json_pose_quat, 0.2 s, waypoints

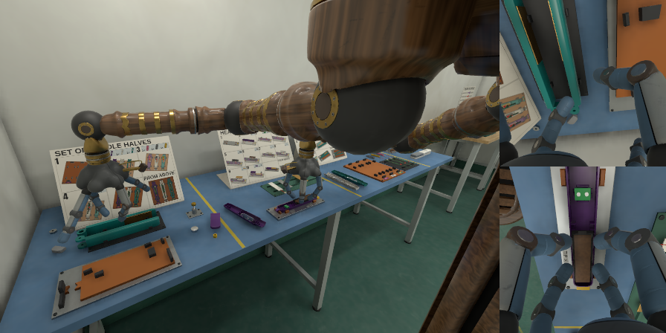R 554 -58 851, -1 0 -100, 80 -60 0, 49, tips 0 -34 178, 34 0 179, 0 34 179, -34 0 179. L 599 642 914, 0 0 -100, -70 -71 0, 47, tips 0 34 179, 146 0 157, 0 -33 179, -144 0 159. Base. Camera -125 494 1339, 84 -38 -39, -40 -91 2
{"right": {"position": [0.554, -0.058, 0.851], "rotation": [0.001, 0.895, 0.446, -0.004], "gripper": 0.049, "thumb": [0.000, -0.034, 0.178], "index": [0.034, 0.000, 0.179], "middle": [0.000, 0.034, 0.179], "ring": [-0.034, 0.000, 0.179]}, "left": {"position": [0.599, 0.642, 0.914], "rotation": [0.000, 0.925, -0.381, -0.001], "gripper": 0.047, "thumb": [0.000, 0.034, 0.179], "index": [0.146, 0.000, 0.157], "middle": [0.000, -0.033, 0.179], "ring": [-0.144, 0.000, 0.159]}, "base": [0.000, 0.000, 0.000]}

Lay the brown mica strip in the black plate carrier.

{"right": {"position": [0.553, -0.058, 0.852], "rotation": [0.001, 0.893, 0.451, -0.004], "gripper": 0.046, "thumb": [0.000, -0.032, 0.179], "index": [0.031, 0.000, 0.179], "middle": [0.000, 0.031, 0.179], "ring": [-0.031, 0.000, 0.179]}, "left": {"thumb": [0.000, 0.034, 0.178], "middle": [0.000, -0.034, 0.179], "ring": [-0.147, 0.000, 0.157]}}
